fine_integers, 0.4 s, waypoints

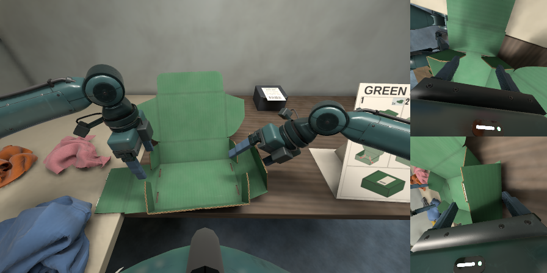R 424 -116 78, 13 62 -77, 15 -78 -60, 101. L 406 156 96, 0 -12 -99, 100 4 0, 83. Base. Head 0 42. Camera 111 0 443, 74 0 -67, 0 -100 0
42441,-11599,7767,-24635,-1303,-2329,10098,40634,15569,9567,21221,22003,-1309,8299,0,0,0,-1,7326

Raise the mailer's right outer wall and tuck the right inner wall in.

42547,-11574,7722,-24637,-1296,-2307,10094,40786,15592,8285,21374,22210,-1694,7031,2,9,2,22,7313
